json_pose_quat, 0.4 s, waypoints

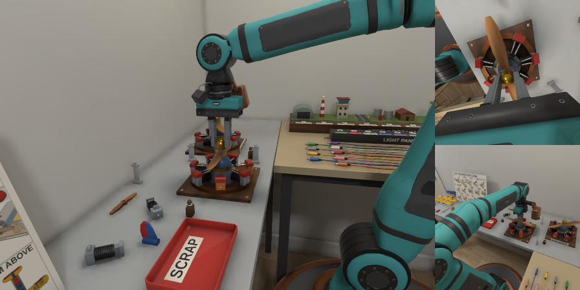R 319 294 117, 0 0 -100, 66 75 0, 26. Camera -307 548 341, 88 -34 -32, -37 -93 -3
{"arm": {"position": [0.319, 0.294, 0.117], "rotation": [0.001, 0.353, 0.935, -0.001], "gripper": 0.026}}

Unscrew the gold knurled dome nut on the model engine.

{"arm": {"position": [0.318, 0.295, 0.117], "rotation": [0.001, -0.133, 0.991, 0.000], "gripper": 0.000}}
